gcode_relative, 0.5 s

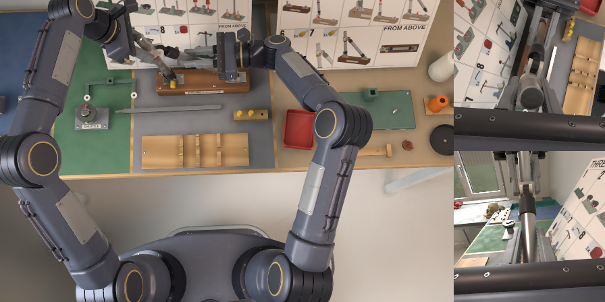R 612 30 991, 1 100 -7, 100 -1 -1, 21. L 613 126 1045, 4 -51 -86, -98 -18 6, 31. Base. Camera 124 -56 1989, 24 0 -97, -4 -100 -1

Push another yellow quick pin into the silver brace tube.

T1 G91 G1 X-0.2 Y-0.7 Z-0.8 A0.0 B0.0 C0.0 S38.0
T2 G91 G1 X0.0 Y0.0 Z0.0 A0.0 B0.0 C0.0 S0.0
